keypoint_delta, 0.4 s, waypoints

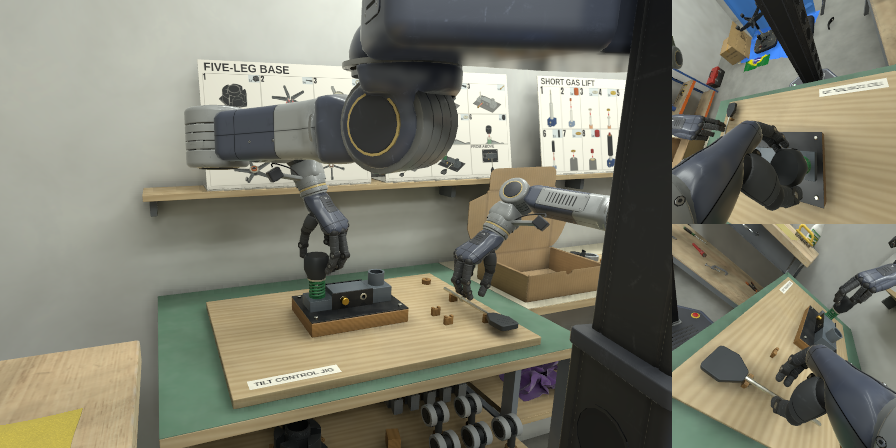R 313 377 971, 1 100 0, -93 0 -36, 21, tips 15 29 124, 23 65 125, 6 65 125, -10 41 66, -21 39 59. L -37 291 930, -21 97 15, -80 -26 55, 59, tips 15 -10 125, 24 -83 126, 6 -83 125, -10 -40 66, -21 -39 59. Base. Camera 448, 0 22 97, 100 -1 0

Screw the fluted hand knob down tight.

R500500500t500499500i500500500m500499500r500500500l500500500 L503499530480499374505502514t500501500m500499500r500500500l501500500 B500500500
